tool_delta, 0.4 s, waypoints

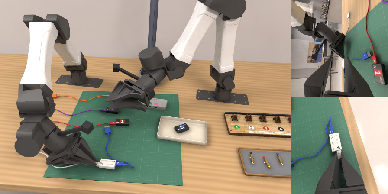R -148 583 475, 56 82 -12, -15 -5 -99, 10. L -113 505 645, -66 27 -70, 17 96 21, 35. Camera 610, 0 60 80, 100 0 0

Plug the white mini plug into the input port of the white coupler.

R495501510501501501490 L500500500500500500500
